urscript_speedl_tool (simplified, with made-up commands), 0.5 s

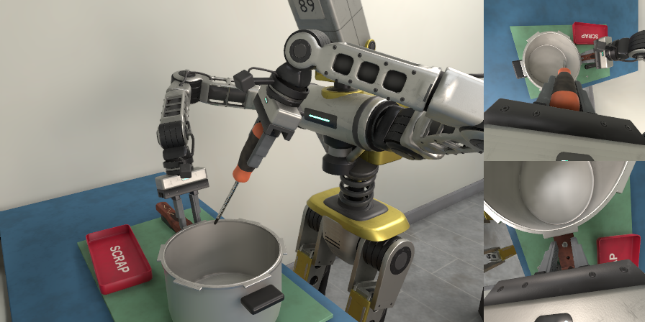R -138 458 829, 14 97 -22, -84 0 -54, 26. L 11 242 686, -44 88 18, -15 -27 95, 35. Base. Camera 611, -1 35 94, 100 3 0

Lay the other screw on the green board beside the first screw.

right: speedl(in_tool([-0.002, 0.000, 0.010, 0.00, 0.00, 0.00]), a=5)
right: rq_move(237)
left: speedl(in_tool([0.000, 0.000, 0.000, 0.00, 0.00, 0.00]), a=5)
left: rq_move(197)
set_base([0.000, 0.000, 0.000])
